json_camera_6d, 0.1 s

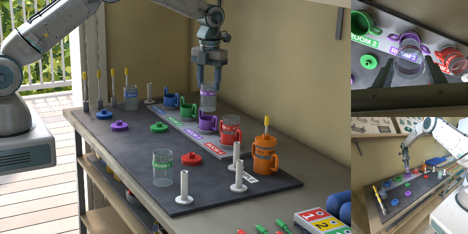R 107 -102 1754, -1 95 32, 79 20 -57, 52. Base. Camera 656, 0 -95 -33
{"arm": {"position": [0.107, -0.102, 1.754], "rotation": [0.608, -0.252, 0.753, 0.794, 0.200, -0.574], "gripper": 0.052}, "base": [0.000, 0.000, 0.000]}

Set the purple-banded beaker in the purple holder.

{"arm": {"position": [0.107, -0.099, 1.755], "rotation": [0.608, -0.255, 0.752, 0.794, 0.196, -0.576], "gripper": 0.050}, "base": [0.000, 0.000, 0.000]}
